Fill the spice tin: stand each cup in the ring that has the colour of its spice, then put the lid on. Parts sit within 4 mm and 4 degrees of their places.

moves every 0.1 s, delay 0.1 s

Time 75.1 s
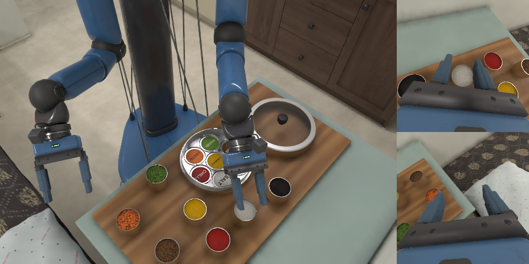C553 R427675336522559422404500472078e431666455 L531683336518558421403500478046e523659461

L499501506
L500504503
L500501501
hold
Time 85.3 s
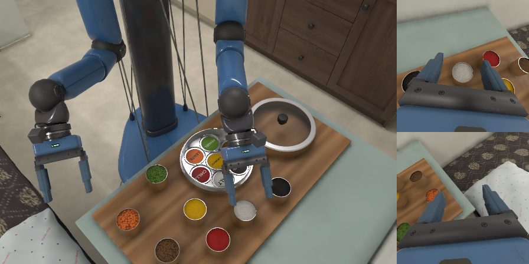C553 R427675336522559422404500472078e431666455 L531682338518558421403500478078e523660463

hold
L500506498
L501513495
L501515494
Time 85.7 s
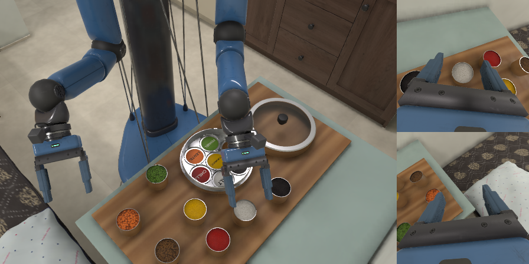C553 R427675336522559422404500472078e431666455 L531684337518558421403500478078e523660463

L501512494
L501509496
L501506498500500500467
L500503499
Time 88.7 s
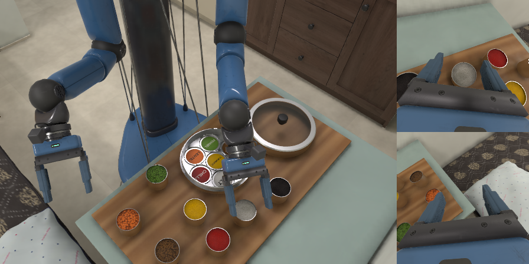C553 R427675336522559422404500472078e431666455 L532690334518558421403500478073e523659461

hold
hold
hold
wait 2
L500492500
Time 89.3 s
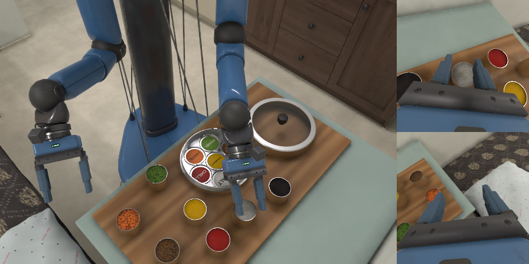C553 R427675336522559422404500472078e431666455 L532690334518558421403500478045e523659461

L499484501500500500533
L499478504
L499478507
L498489508
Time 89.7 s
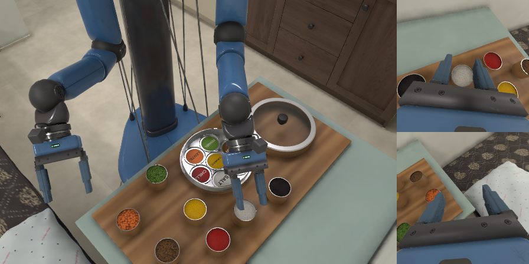C553 R427675336522559422404500472078e431666455 L532683336518558421403500478045e523659461

L498501507
L500504503
hold
L500500500
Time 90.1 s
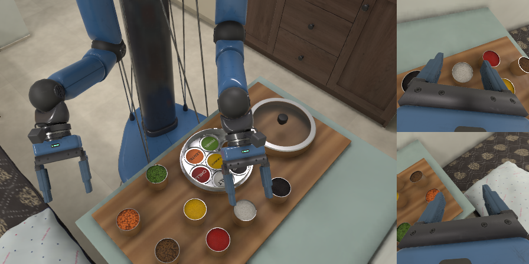C553 R427675336522559422404500472078e431666455 L531682338518558421403500478078e523660463

hold
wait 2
L501506497
L502513495
L502515494
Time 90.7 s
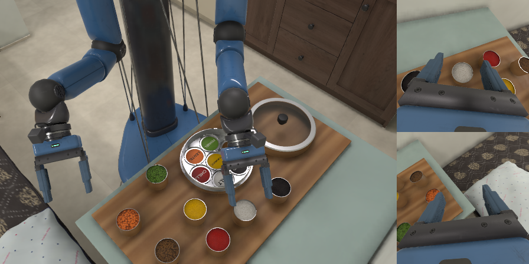C553 R427675336522559422404500472078e431666455 L531683337518558421403500478078e523659463

L501513494
L501509496
L500506498500500500467
L500503499
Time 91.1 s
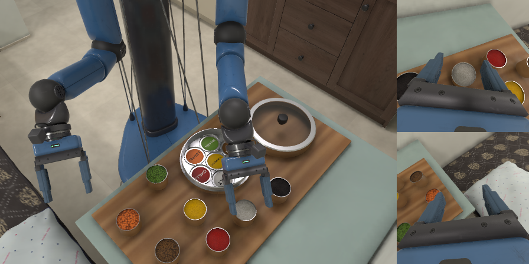C553 R427675336522559422404500472078e431666455 L532689335518558421403500478078e523659461

L500502499
hold
hold
hold
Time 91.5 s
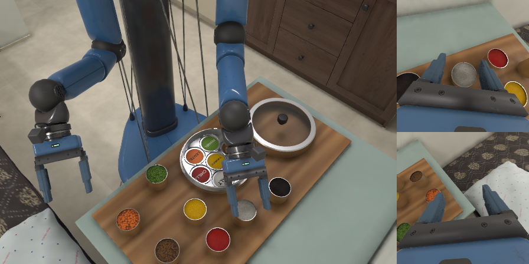C553 R427675336522559422404500472078e431666455 L532690334518558421403500478061e523658461

hold
hold
hold
L500492501
L500484501500500500533
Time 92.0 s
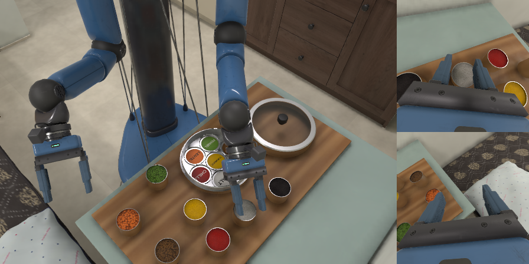C553 R427675336522559422404500472078e431666455 L532690334518558421403500478045e523659461

L499478504
L498478507
L498489508
L499501506
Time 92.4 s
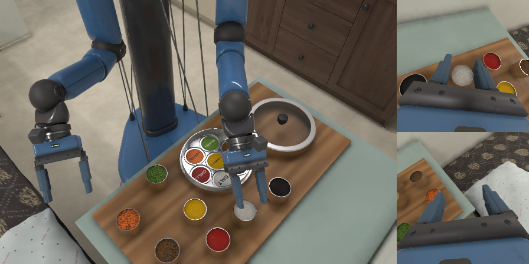C553 R427675336522559422404500472078e431666455 L531682336518558421403500478054e523659462

L499504503
hold
hold
hold
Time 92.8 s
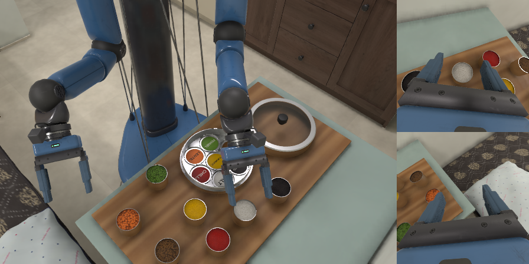C553 R427675336522559422404500472078e431666455 L531682338518558421403500478078e523660463

L501506498
L502513495
L502515494
L502512494
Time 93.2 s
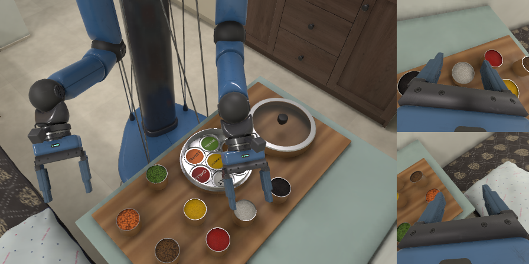C553 R427675336522559422404500472078e431666455 L531685337518558421403500478078e523659463

L501509496
L500506498500500500467
L500503499
L500502499
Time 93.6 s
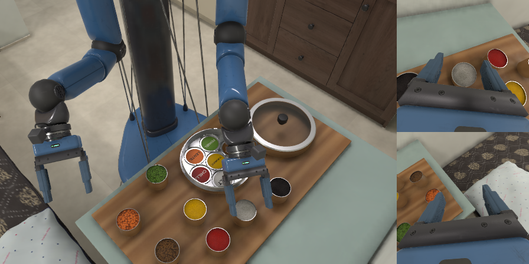C553 R427675336522559422404500472078e431666455 L532690335518558421403500478078e523659461

hold
hold
hold
hold
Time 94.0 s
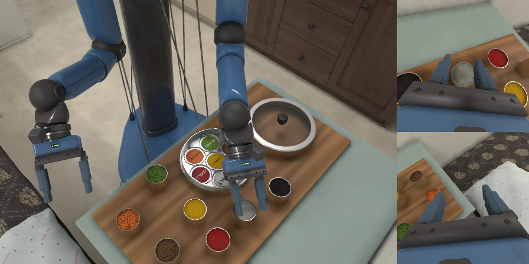C553 R427675336522559422404500472078e431666455 L532690334518558421403500478045e523659461

hold
hold
L500492501
L500484501500500500533
L499478504
